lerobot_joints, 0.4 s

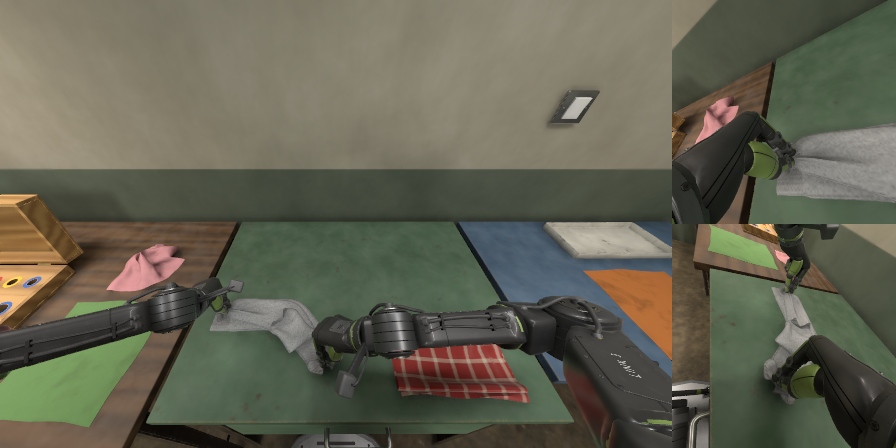R joints 57 35 -91 130 37 -58 52, 285 24 855, -17 13 -98, 62 78 -1, 0, tips 13 45 124, 23 44 124, 5 55 126, -10 42 56, -22 42 51. L joints 63 72 -94 127 25 -68 98, 415 301 849, 4 -7 -100, -92 -40 -1, 0, tips 14 -37 125, 23 -48 125, 5 -49 125, -10 -43 56, -22 -42 51. Torso joints 435. Base. Head 0 41. Camera 107 2 1412, 75 0 -66, 0 -100 0
{"right_j1.pos": 56.7, "right_j2.pos": 35.3, "right_j3.pos": -90.7, "right_j4.pos": 129.7, "right_j5.pos": 37.1, "right_j6.pos": -58.2, "right_j7.pos": 52.0, "right_grip.pos": 0, "right_thumb_x.pos": 13.0, "right_thumb_y.pos": 44.5, "right_thumb_z.pos": 123.9, "right_index_x.pos": 23.4, "right_index_y.pos": 44.4, "right_index_z.pos": 123.6, "right_middle_x.pos": 5.1, "right_middle_y.pos": 54.6, "right_middle_z.pos": 126.2, "right_ring_x.pos": -10.2, "right_ring_y.pos": 41.6, "right_ring_z.pos": 56.5, "right_little_x.pos": -21.8, "right_little_y.pos": 41.5, "right_little_z.pos": 51.3, "left_j1.pos": 63.3, "left_j2.pos": 71.7, "left_j3.pos": -93.6, "left_j4.pos": 126.5, "left_j5.pos": 24.9, "left_j6.pos": -67.7, "left_j7.pos": 98.4, "left_grip.pos": 0, "left_thumb_x.pos": 14.1, "left_thumb_y.pos": -36.7, "left_thumb_z.pos": 125.0, "left_index_x.pos": 23.5, "left_index_y.pos": -47.5, "left_index_z.pos": 124.8, "left_middle_x.pos": 5.4, "left_middle_y.pos": -49.5, "left_middle_z.pos": 125.2, "left_ring_x.pos": -10.3, "left_ring_y.pos": -43.3, "left_ring_z.pos": 56.0, "left_little_x.pos": -21.9, "left_little_y.pos": -41.8, "left_little_z.pos": 50.9, "t1.pos": 434.9, "forward.pos": 0.0, "left.pos": 0.0, "turn_left.pos": 0.0, "pan.pos": 0.0, "tilt.pos": 41.0}

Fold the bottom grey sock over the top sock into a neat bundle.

{"right_j1.pos": 57.9, "right_j2.pos": 34.8, "right_j3.pos": -89.9, "right_j4.pos": 129.8, "right_j5.pos": 38.9, "right_j6.pos": -58.9, "right_j7.pos": 51.9, "right_grip.pos": 0, "right_thumb_x.pos": 16.6, "right_thumb_y.pos": 59.1, "right_thumb_z.pos": 119.0, "right_index_x.pos": 21.5, "right_index_y.pos": 40.0, "right_index_z.pos": 121.6, "right_middle_x.pos": 5.2, "right_middle_y.pos": 44.7, "right_middle_z.pos": 121.0, "right_ring_x.pos": -9.8, "right_ring_y.pos": 43.3, "right_ring_z.pos": 55.7, "right_little_x.pos": -21.6, "right_little_y.pos": 42.0, "right_little_z.pos": 51.0, "left_j1.pos": 63.3, "left_j2.pos": 71.7, "left_j3.pos": -93.6, "left_j4.pos": 126.5, "left_j5.pos": 24.9, "left_j6.pos": -67.7, "left_j7.pos": 98.4, "left_grip.pos": 0, "left_thumb_x.pos": 16.1, "left_thumb_y.pos": -54.9, "left_thumb_z.pos": 118.9, "left_index_x.pos": 21.2, "left_index_y.pos": -41.0, "left_index_z.pos": 122.0, "left_middle_x.pos": 5.2, "left_middle_y.pos": -42.5, "left_middle_z.pos": 121.7, "left_ring_x.pos": -10.7, "left_ring_y.pos": -43.1, "left_ring_z.pos": 55.5, "left_little_x.pos": -21.2, "left_little_y.pos": -41.0, "left_little_z.pos": 51.2, "t1.pos": 434.9, "forward.pos": 0.0, "left.pos": 0.1, "turn_left.pos": 0.0, "pan.pos": 0.0, "tilt.pos": 41.0}
